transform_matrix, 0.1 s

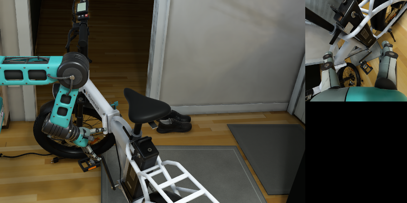R 511 81 717, 78 23 -58, -35 -62 -70, 106, tips 0 -64 122, 19 63 123, 0 63 123, -19 63 124. Camera 368 -1162 1612, 24 85 -48, 97 -22 9
matrix: 0.521 -0.348 0.779 0.511 -0.752 -0.619 0.226 0.081 0.403 -0.704 -0.584 0.717; gripper: 0.106; thumb: 0.000 -0.064 0.122; index: 0.019 0.063 0.123; middle: 0.000 0.063 0.123; ring: -0.019 0.063 0.124

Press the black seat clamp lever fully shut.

done
